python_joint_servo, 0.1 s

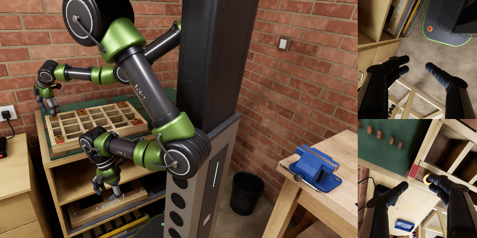R joints -35 44 46 -20 -53 -149, 677 156 947, 3 1 -100, -98 -18 -3, 41, tips 0 -27 145, 12 31 149, -12 31 149. L joints 9 -48 128 0 -108 0, 133 229 835, 20 3 -98, -97 -15 -21, 32, tips 0 25 145, 12 -24 146, -12 -24 146. Torso joints 702. Base. Camera -417 563 1513, 51 -70 -49, -78 -62 7
right.servo_j([-0.608, 0.776, 0.802, -0.351, -0.920, -2.599])
right.gripper.move(0.041)
right.move_thumb(0.000, -0.027, 0.145)
right.move_index(0.012, 0.031, 0.149)
right.move_middle(-0.012, 0.031, 0.149)
left.servo_j([0.150, -0.838, 2.232, 0.000, -1.883, -0.001])
left.gripper.move(0.032)
left.move_thumb(0.000, 0.025, 0.145)
left.move_index(0.012, -0.024, 0.146)
left.move_middle(-0.012, -0.024, 0.146)
torso.move(0.702)
base.move(0.000, 0.000, 0.000)

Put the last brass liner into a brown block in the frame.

right.servo_j([-0.609, 0.771, 0.818, -0.349, -0.929, -2.603])
right.gripper.move(0.052)
right.move_thumb(0.000, -0.035, 0.145)
right.move_index(0.012, 0.040, 0.148)
right.move_middle(-0.012, 0.040, 0.148)
left.servo_j([0.150, -0.837, 2.230, 0.000, -1.884, -0.001])
